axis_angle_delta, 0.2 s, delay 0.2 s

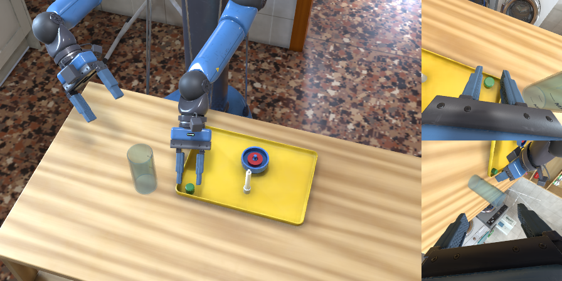R 547 -7 174, 41 76 -50, -36 64 68, 94. L 601 231 56, 76 22 -61, 28 -96 0, 36. Camera 1197 513 1097, -56 -21 -80, -35 94 0

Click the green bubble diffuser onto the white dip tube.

right position: 0.0 0.0 0.0
left position: 0.2 0.1 -1.5; rotation: -0.35 0.56 0.75 0.1
